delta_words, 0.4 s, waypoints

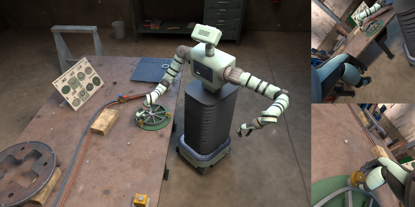R -202 1300 1255, 1 100 0, -96 1 -29, 19, tips 11 23 104, 21 55 105, 5 55 104. L 452 1119 926, 0 100 0, 98 0 -19, 19, tips 13 -24 104, 18 -56 106, 3 -55 105. Base. Camera 1361, -4 67 74, 100 7 0

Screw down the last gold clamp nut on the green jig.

R left 1 down 2 away 1 cw 46 close 15t504520494i498489497m500493498 L near 1 open 1t500501500i500500500m500500500
